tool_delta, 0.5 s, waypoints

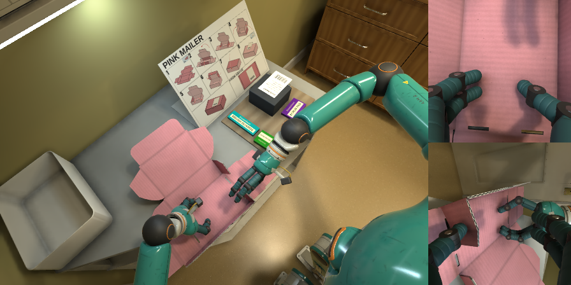R 15 695 192, -63 54 -56, -41 -84 -35, 81, tips 0 -50 146, 12 48 147, -12 48 147. L -123 769 146, 27 91 32, 66 7 -75, 44, tips 0 31 145, 12 -30 147, -12 -30 146. Base. Camera 792, -9 88 46, 99 10 0

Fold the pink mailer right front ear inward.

R526515538486500500498t500502500i500500500m500500500 L495501512498500500515t500506501i500500500m500481503 B500500500
